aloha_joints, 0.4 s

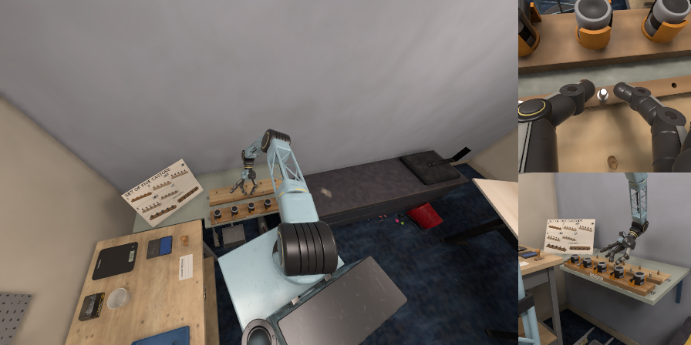R joints 24 94 23 57 -16 76 -71, 641 -74 923, -63 33 -70, 43 90 4, 22, tips 0 -24 176, 30 124 157, 0 21 178, -30 124 157. Torso joints 906. Base. Camera 7 169 2050, 54 -28 -79, -47 -89 0
[0.426, 1.639, 0.406, 1.003, -0.271, 1.330, -1.247, 0.15, 0.000, -0.024, 0.176, 0.030, 0.124, 0.157, 0.000, 0.021, 0.178, -0.030, 0.124, 0.157, 0.906, 0.000, 0.000, 0.000]

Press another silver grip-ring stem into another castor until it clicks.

[0.418, 1.672, 0.403, 0.962, -0.272, 1.335, -1.256, 0.08, 0.000, -0.018, 0.176, 0.030, 0.124, 0.158, 0.000, 0.016, 0.178, -0.030, 0.124, 0.157, 0.906, 0.000, 0.000, 0.000]
